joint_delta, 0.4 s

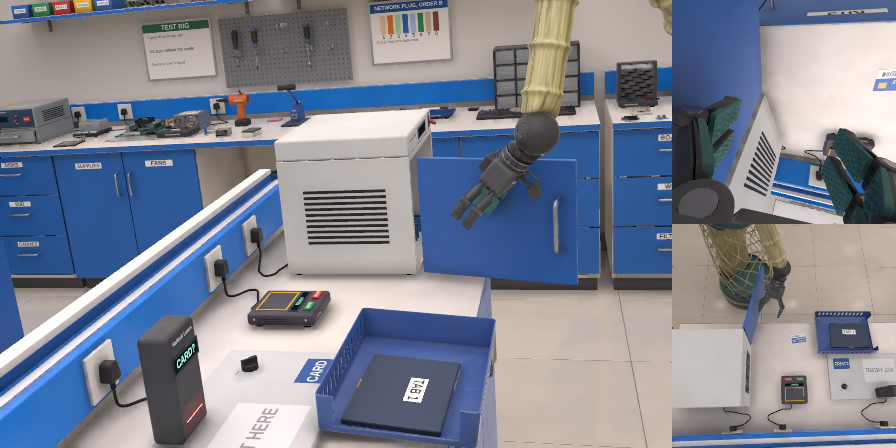R joints 137 6 4 118 89 43 -33, 701 -360 191, 25 -60 -76, 91 41 -3, 90. Torso joints 702. Camera 1771 966 690, -47 -84 -28, -86 51 -9

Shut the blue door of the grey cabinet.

R536517463596387484594500
